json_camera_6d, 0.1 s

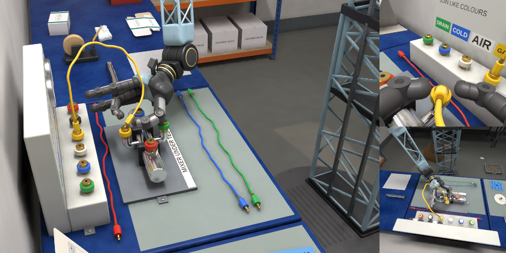R -165 -16 1193, -49 68 -54, -87 -35 35, 28, tips 0 -26 158, 30 122 159, 0 25 160, -30 124 157. Base. Camera 1574, 0 -82 -57
{"arm": {"position": [-0.165, -0.016, 1.193], "rotation": [-0.045, -0.644, -0.764, -0.868, -0.353, 0.349], "gripper": 0.028, "thumb": [0.000, -0.026, 0.158], "index": [0.030, 0.122, 0.159], "middle": [0.000, 0.025, 0.160], "ring": [-0.030, 0.124, 0.157]}, "base": [0.000, 0.000, 0.000]}

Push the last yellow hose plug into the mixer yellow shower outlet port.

{"arm": {"position": [-0.163, -0.018, 1.196], "rotation": [-0.047, -0.642, -0.765, -0.851, -0.375, 0.367], "gripper": 0.028, "thumb": [0.000, -0.027, 0.158], "index": [0.030, 0.126, 0.156], "middle": [0.000, 0.024, 0.160], "ring": [-0.030, 0.124, 0.157]}, "base": [0.000, 0.000, 0.000]}
